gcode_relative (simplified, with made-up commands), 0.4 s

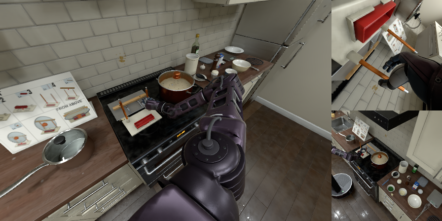R 496 -398 114, 85 -51 -13, 51 86 2, 28, tips 13 19 105, 20 59 106, 5 60 105, -8 33 56, -18 33 50. Base. Camera 99 -66 578, 41 -53 -74, -79 -61 0

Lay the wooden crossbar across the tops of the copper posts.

G91 G1 X-25.0 Y32.1 Z10.3 A7.9 B3.3 C-5.8 S31.7
